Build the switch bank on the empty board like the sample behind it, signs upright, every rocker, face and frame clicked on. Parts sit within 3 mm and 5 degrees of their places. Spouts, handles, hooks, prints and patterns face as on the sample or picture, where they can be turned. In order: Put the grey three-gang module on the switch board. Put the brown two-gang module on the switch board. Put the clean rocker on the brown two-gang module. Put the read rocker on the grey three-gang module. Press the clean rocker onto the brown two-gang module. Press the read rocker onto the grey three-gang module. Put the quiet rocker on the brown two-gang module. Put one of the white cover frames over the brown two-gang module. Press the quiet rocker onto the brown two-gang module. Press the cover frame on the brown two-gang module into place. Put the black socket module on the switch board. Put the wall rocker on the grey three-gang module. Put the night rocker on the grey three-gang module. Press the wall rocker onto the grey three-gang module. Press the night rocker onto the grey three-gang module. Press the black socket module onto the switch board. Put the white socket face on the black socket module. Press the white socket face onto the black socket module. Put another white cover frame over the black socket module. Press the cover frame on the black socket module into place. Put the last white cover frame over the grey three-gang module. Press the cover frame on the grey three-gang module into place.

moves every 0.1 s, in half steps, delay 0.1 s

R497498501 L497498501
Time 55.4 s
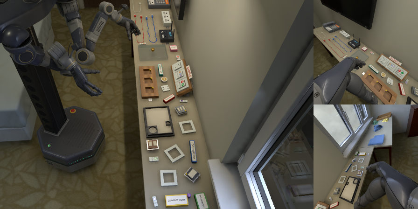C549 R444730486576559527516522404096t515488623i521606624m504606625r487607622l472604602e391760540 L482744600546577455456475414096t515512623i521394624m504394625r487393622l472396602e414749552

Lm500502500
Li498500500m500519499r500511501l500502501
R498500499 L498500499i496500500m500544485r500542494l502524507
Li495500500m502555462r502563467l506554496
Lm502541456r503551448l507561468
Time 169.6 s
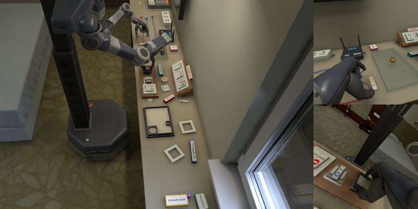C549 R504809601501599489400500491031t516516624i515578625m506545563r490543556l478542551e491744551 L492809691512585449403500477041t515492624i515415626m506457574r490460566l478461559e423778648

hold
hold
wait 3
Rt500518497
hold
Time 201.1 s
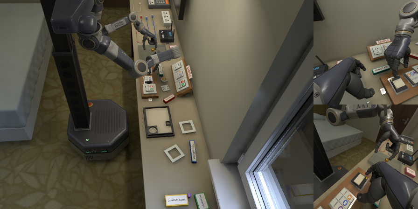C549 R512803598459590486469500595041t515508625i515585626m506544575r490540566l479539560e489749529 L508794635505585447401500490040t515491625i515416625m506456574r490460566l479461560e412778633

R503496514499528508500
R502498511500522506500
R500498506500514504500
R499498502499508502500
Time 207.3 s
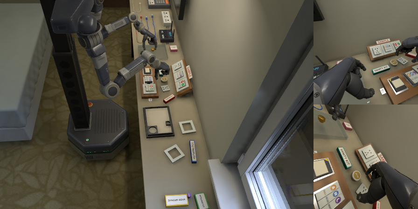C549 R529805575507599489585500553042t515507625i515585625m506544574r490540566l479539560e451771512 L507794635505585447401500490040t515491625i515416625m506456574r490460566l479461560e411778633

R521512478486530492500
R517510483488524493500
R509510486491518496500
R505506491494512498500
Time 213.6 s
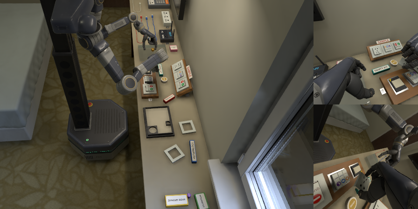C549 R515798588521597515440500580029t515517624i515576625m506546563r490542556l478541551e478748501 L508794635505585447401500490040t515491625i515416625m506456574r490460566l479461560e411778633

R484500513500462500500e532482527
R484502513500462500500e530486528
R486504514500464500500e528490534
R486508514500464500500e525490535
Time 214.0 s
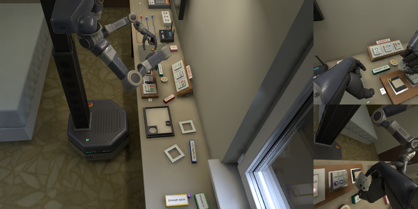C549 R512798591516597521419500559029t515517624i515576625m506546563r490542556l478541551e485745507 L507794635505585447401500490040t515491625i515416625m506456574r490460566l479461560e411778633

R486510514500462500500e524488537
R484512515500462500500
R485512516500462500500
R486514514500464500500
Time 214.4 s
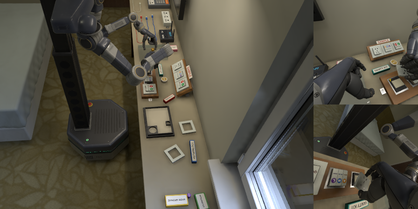C549 R509801595509597525406500533029t515517624i515576625m506546563r490542556l478541551e490743516 L508794635505585447401500490040t515491625i515416625m506456574r490460566l479461560e411778633

R486518514500464500500
R484520513500462500500
R486518514500466500500
R489516511500470500500e512490541
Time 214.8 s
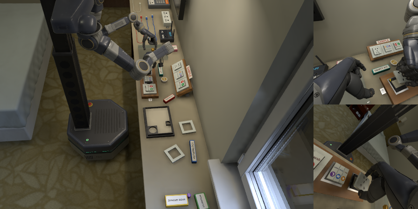C549 R506805598501597526400500505029t515517624i515576625m506546563r490542556l478541551e493742526 L508794635505585447401500490040t515491625i515416625m506456574r490460566l479461560e411778632

R491512507499478497500e510490530
R494508504499486497500e506494519
hold
hold
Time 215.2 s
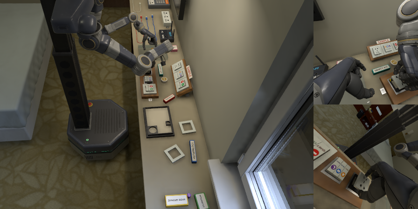C549 R505807600498597526400500491029t515517624i515576625m506546563r490542556l478541551e494741530 L507794635505585447401500490040t515491625i515416625m506456574r490460566l479461560e411778632

hold
hold
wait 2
R497506501502500501500
R497514503
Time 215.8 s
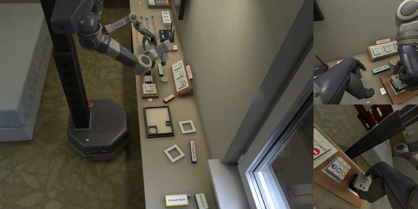C549 R505808600498597526400500491029t515517624i515576625m506546563r490542556l478541551e494741530 L507794635505585447401500490040t515491625i515416625m506456574r490460566l479461560e411778633

R497516501
R498516499
R498514499
R498510499t500517497r500501500
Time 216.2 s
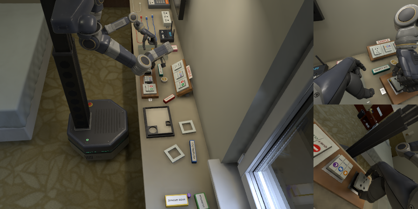C549 R505812600498596526400500491029t515517624i515576625m506546563r490542556l478541551e493742532 L508794635505585447401500490040t515491625i515416625m506456574r490460566l479461560e411778633

R498506499
R498504499
R498502499
hold
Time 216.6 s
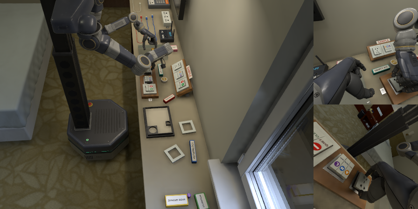C549 R505813600498596526400500491031t515516624i515577625m506546563r490543556l478541551e493743532 L507794635505585447401500490040t515491625i515416625m506456574r490460566l479461560e411778633

hold
Rt501509499i501491499
Rt501500500i500499500
Rt500498500i500501500
Rt500497500i500503500
Rt500497500i500504500
Rt500495500i500506500m500499503r500499502l500499501
Ri500504500m500498507r500500504l501498505
Rm500498507r500499504l500499504
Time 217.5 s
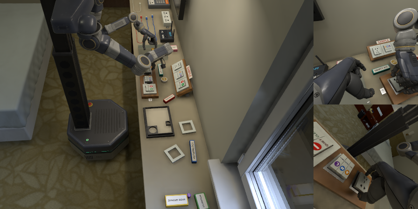C549 R505813600498596526400500491038t514511624i515583625m506544566r490542558l478540552e493743532 L508794635505585447401500490040t515491625i515416625m506456574r490460566l479461560e411778633

Rm500499507r500497504l500499503
Rm500500505r500498504l500499504
R498496499r500498504l501499504
R498490499r500500502l501500504
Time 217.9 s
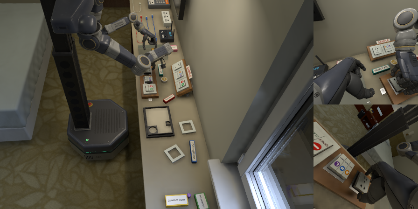C549 R505813600498596526400500491039t515509624i515583625m506543573r490540563l478539558e493743532 L507794635505585447401500490040t515491625i515416625m506456574r490460566l479461560e411778633

R498484499m500500501r500500502
R498482499
R498486499496500499500t500508500i500492500r500500502
R497492501490500498500t500512500i500488500
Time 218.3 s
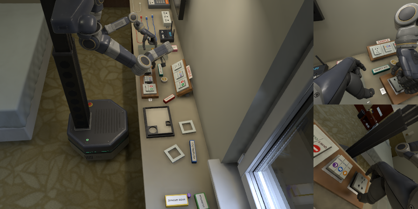C549 R505809600498597525400500491037t515511624i515582625m506543574r490540566l479539560e494742531 L507794635505585447401500490040t515491625i515416625m506456574r490460566l479461560e411778633

R497498503481498499500t500511500i500488500
R497500503471500498500t500510500i500495500
R499498504469500497500t500507500i500494500e512476554
R499498504475500497500t500502500
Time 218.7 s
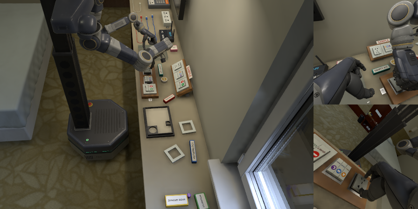C549 R505809600499600507400500491018t515524624i515571626m506543574r490540566l479539560e496738540 L508794635505585447401500490040t515491625i515416625m506456574r490460566l479461560e411778633

R497498501485500499500i500498500
Rt501505499i501494499m500500499r500501499l500500499
Rt500502500i500499500m500500501r500501500l500499500
Rt501505499i501494499m500501500r500500499l500500499
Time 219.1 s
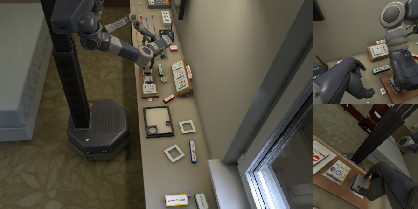C549 R504809600500600500400500491012t515527624i516566625m506543574r490540566l479539559e496737544 L507794635505585447401500490040t515491625i515416625m506456574r490460566l479461560e411778633

Rt500499500i499502500m500500501r500500501l500500501
R498502499
R498506499t500498501
R498510499i500501500
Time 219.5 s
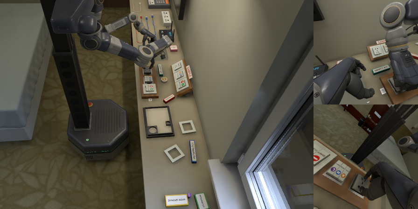C549 R505810600500600501400500491014t515526624i515567625m506543574r490540567l479539560e496737544 L507794635505585447401500490040t515491625i515416625m506456574r490460566l479461560e411778633

R498514499r500500499
R498522499
R498530499
R497534497
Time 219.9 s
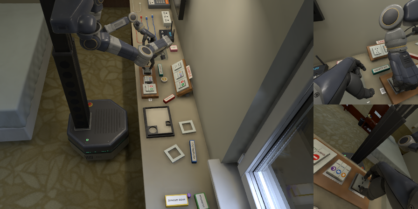C549 R505810601500600501400500491014t516527624i515568625m506543575r490540566l479539560e496737545 L507794635506585447401500490040t515491625i515416625m506456574r490460566l479461560e411778633

R497540497t500503500i500497500m500500499l500500499
Rt500509498i501492498m500500497r500500498l500500498
R497542497t501516496i502485496r500500497l501500497
Rt501521494i502481494m500500497
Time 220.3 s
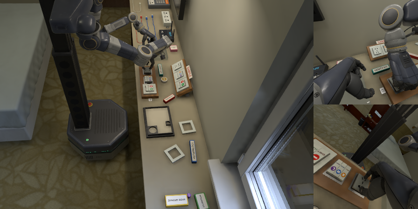C549 R505811601500600501400500491013t516527624i516567624m506543572r490540564l479539558e496737545 L507794635506585447401500490040t515491625i515416625m506456574r490460566l479461560e412778633

Rt501524493i503477493m500500497r500500497l501501497
R489538496t502519495i502490497m500500497r500500497
Rt499490504i497518506m500500502r500500502l500500502
Rt499486505m500499504r500500505l500500502
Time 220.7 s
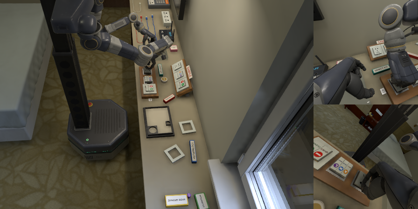C549 R507811601502600501400502491000t516536621i518551621m506543570r491540562l479540556e496737545 L508794635505585447401500490040t515491625i515416625m506456574r490460566l479461560e412778633

R481530495t498481505i497520505
R487526495t498481504i498519504m500500502l500500502
R493514495t498482503i498519503m500501501
R498496493499502504500t498483502i498519502
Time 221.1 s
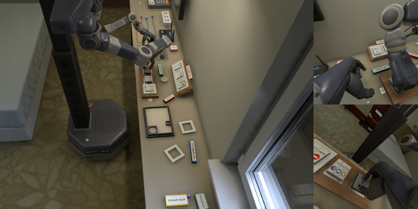C549 R504810601501600500400501490012t516527624i516565625m506543574r491540566l479539559e496738544 L507794635506585447401500490040t515491625i515416625m506456574r490460566l479461560e411778633

R502482490499508504500t498479501i498521501e504490482
R501472485499516504500t500487499i500520499
R507474477497526501500t501488499i501515499
R511484470498532499500t501485499i501515500
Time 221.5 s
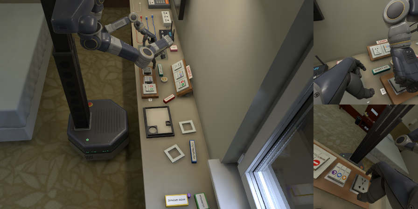C549 R506806598500600499400500502047t515505625i515591625m506543574r491540566l479539560e497737538 L508794635505585447401500490040t515491625i515416625m506456574r490460566l479461560e411778633

R515492467497536501500t501483498i501515499
R515494467497538501500i500510498
R515494467496538500500
R515494467496536500500e492502452
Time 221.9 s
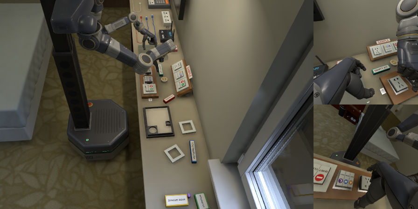C549 R510805590499600496405500530069t515489623i515602625m506543574r491540566l479539560e495739527 L508794635505585447401500490040t515491625i515416625m506456574r490460566l479461560e411778633

R515496467497536501500e492500454
R515496467497538503500
R513498466497538503500
R515500467497538501500
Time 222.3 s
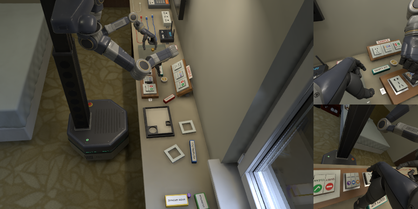C549 R513804583496600495417499556069t515488623i515601625m506543574r491540566l479539560e492740516 L507794635505585447401500490040t515491625i515416625m506456574r490460566l479461560e411778633

R515500467497536503500
R516500468497536503500
R516498468497538503500
R515498467497538503500e480502462
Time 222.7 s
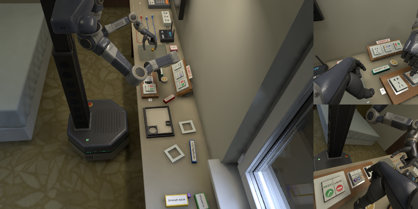C549 R517804576492600494437499577069t515488623i515601625m506543574r491540566l479539560e487742508 L508794635505585447401500490040t515491625i515416625m506456574r490460566l479461560e411778633

R513500466497536503500e479502464
R515500467497536501500e477506466
R516500468499538502500e473508469
R515500467499538504500e473508470
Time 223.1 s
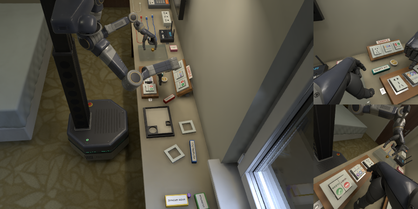C549 R520804568488599496461500592069t515488623i515601625m506543574r491540566l479539560e482743500 L508794635505585447401500490040t515491625i515416625m506456574r490460566l479461560e411778633

R515500467499536504500e474506473
R515500467499536504500
R515498467499538504500
R515498467499538504500
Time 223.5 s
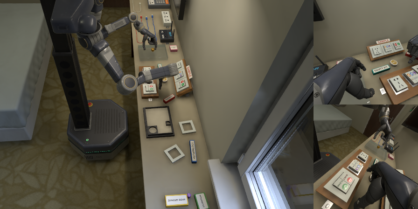C549 R523804561484599499489500599069t515488623i515601625m506543574r491540566l479539560e475745494 L508794635505585447401500490040t515491625i515416625m506456574r490460566l479461560e411778632

R515498467499536502500
R515500467501536503500
R515500467500538504500e474504479
R515500467500538504500e474502479
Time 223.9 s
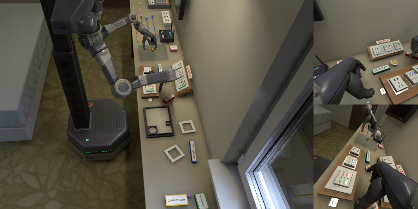C549 R527804554482598504518500598069t515488623i515601625m506543574r491540566l479539560e468746489 L507794635505585447401500490040t515491625i515416625m506456574r490460566l479461560e411778633

R515498467501536503500e473504481
R515500467501536503500
R513500466500538504500
R513498466500538504500
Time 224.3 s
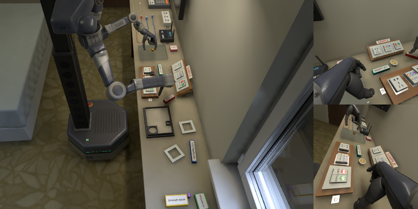C549 R531804546481598510545500589069t515488623i515601625m506543574r491540566l479539560e462748485 L507794635505585447401500490040t515491625i515416625m506456574r490460566l479461560e411778633

R515498467501536503500
R515500467501536503500
R515500467501538503500e475502488
R515498467501538503500e475500488
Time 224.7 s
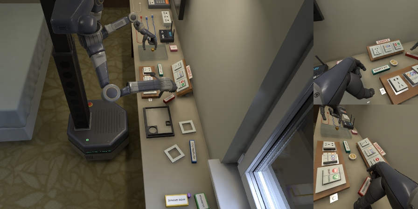C549 R534804539482597517568500573069t515488623i515601625m506543574r491540566l479539560e455749483 L508794635505585447401500490040t515491625i515416625m506456574r490460566l479461560e411778633

R513498466501538503500e475502493
R513500466504536501500e474506495
R512500468504536501500
R512498468504538501500
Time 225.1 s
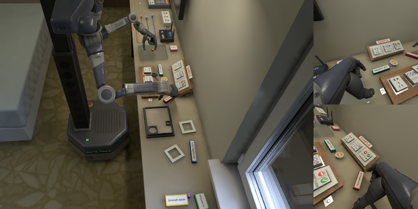C549 R537804531486596524586500551069t516488623i515601625m506543574r491540566l479539560e450750481 L507794635505585447401500490040t515491625i515416625m506456574r490460566l479461560e411778633

R513498466502538501500
R513498466502536501500
R512500468504536501500
R512500468504538501500e485504499
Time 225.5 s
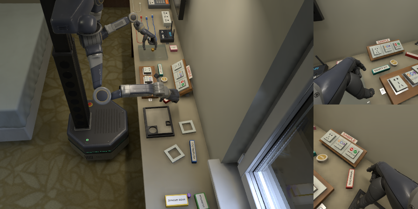C549 R541804524493595529597500524069t516488623i515601625m506543574r491540566l479539560e445752481 L507794635505585447401500490040t515491625i515416625m506456574r490460566l479461560e411778633

R514498469502538501500
R512498468502538501500
R512500468504538501500
R512500468504538500500
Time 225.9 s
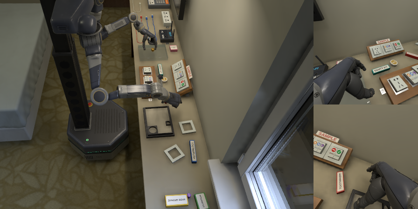C549 R544804517501595532600501495069t516488623i515601625m506543574r491540566l479539560e442754482 L507794635505585447401500490040t515491625i515416625m506456574r490460566l479461560e412778633

R512498468503536499500
R512498468503536499500
R512500468503538499500
R512498468503538499500e500516517
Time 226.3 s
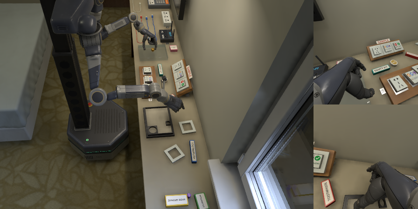C549 R548804509511594533594500467069t516488623i515601625m506543574r491540566l479539560e440758486 L508794635505585447401500490040t515491625i515416625m506456574r490460566l479461560e412778633

R511498470503538499500e502514518
R511500470503538499500
R511500470503538499500
R511500470503538499500
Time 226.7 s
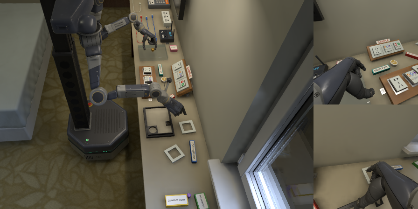C549 R551804502521593531581501442069t516488623i515601625m506543574r491540566l479539560e440762490 L507794635505585447401500490040t515491625i515416625m506456574r490460566l479461560e411778633

R512502468503538499500
R513506471501538496500
R513508471501538496500e518508515
R511508470501536496500
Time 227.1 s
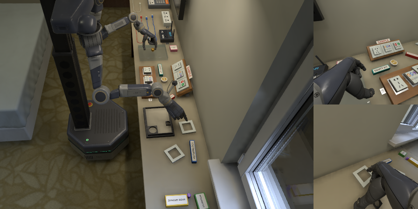C549 R555806495531592525561501421069t516488623i515601625m506543574r491540566l479539560e443765495 L507794635505585447401500490040t515491625i515416625m506456574r490460566l479461560e411778633

R512508468501538498500
R513510471501538498500
R512510473501536496500
R510508474501534496500
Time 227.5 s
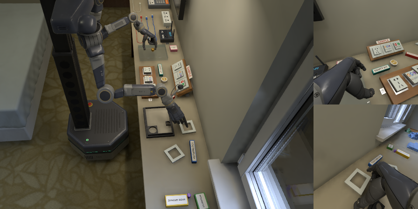C549 R558808488539591516537501407069t516488623i515601625m506543574r491540566l479539560e449765498 L508794635505585447401500490040t515491625i515416625m506456574r490460566l479461560e411778633

R508506479499528497500
R505502487499518497500
R503500493501510498500
hold
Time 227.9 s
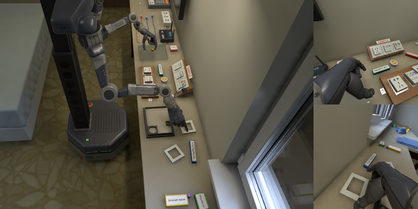C549 R560809484543590510522500402069t516488623i515601625m506543574r491540566l479539560e453765499 L508794635505585447401500490040t515491625i515416625m506456574r490460566l479461560e411778633

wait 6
R497498503
hold
hold
hold
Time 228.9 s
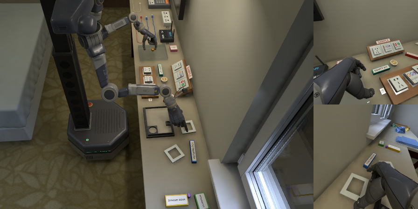C549 R560809484543590510522501402069t516488623i515601625m506543574r491540566l479539560e453765500 L508794635505585447401500490040t515491625i515416625m506456574r490460566l479461560e411778633

R503508503e510492495
R509520505
R516532508
R520540510498502499500
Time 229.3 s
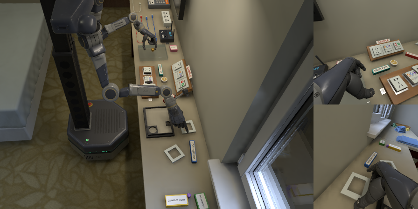C549 R562814485543590510522501402069t516488623i515601625m506543574r491540566l479539560e456763500 L507794635505585447401500490040t515491625i515416625m506456574r490460566l479461560e411778633

R519538507
R513530505
R507518503
R503508503
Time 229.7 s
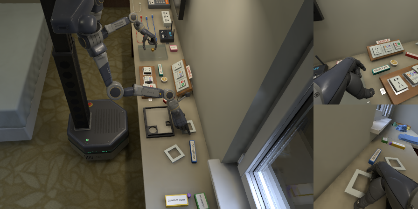C549 R566821486543590509521500402069t516488623i515601625m506543574r491540566l479539560e460763502 L508794635505585447401500490040t515491625i515416625m506456574r490460566l479461560e411778632

R499502502
hold
hold
Rt500510501i500493500
Ri500490500
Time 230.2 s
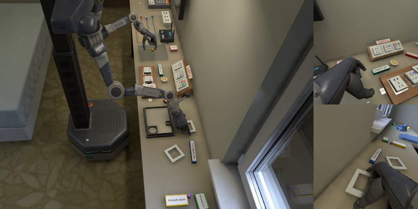C549 R566821486543590509521500402067t516490623i515601625m506543574r491540566l479539560e460763502 L508794635505585447401500490040t515491625i515416625m506456574r490460566l479461560e411778632

Rt499509501
Rt499503501i500501500
Rt500509501i500495501m500500499r500500499l500500499
Rt501516502i501487502m500500497r500500497l500500497
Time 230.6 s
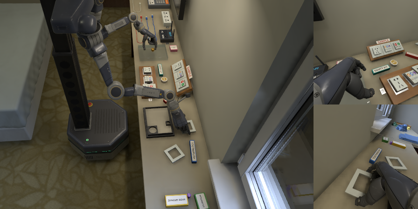C549 R566821486543590509521500402057t515497624i515596625m506544574r491540566l479539559e460763502 L508794635505585447401500490040t515491625i515416625m506456574r490460566l479461560e411778633

Rt501519501i501480501
Rm500500497r500500497l501500497
Rm500500497r499500497l501501498
Rt500518501m500500497l501501498
Rm500500497r500500497l500500498
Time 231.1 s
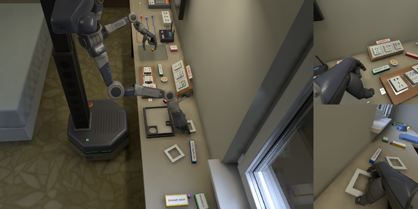C549 R566821486543590509521500402055t516499625i515594626m506544568r490540561l479540555e460763502 L508794635505585447401500490040t515491625i515416625m506456574r490460566l479461560e411778633

hold
Ri501481501m500500497r500501497l500500498
R499494502
R499488502m500500497r500501497l500501498
R495474507500498500500
